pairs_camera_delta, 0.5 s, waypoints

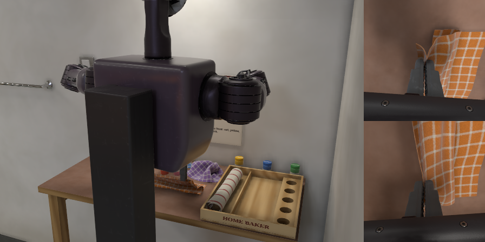R 7 221 1379, 0 96 28, 36 -26 90, 3. L -131 206 1432, 1 96 28, 36 -26 89, 2. Base. Camera 672, 0 -96 -28

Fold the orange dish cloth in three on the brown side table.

R: position x=-2 y=+2 z=-4 rotation rx=-0.1 ry=+0.0 rz=-0.1 grip=+1 | L: position x=-3 y=+1 z=-4 rotation rx=+0.0 ry=-0.1 rz=+0.2 grip=+1 | base forward=+0 left=+0 turn_left=+0.0
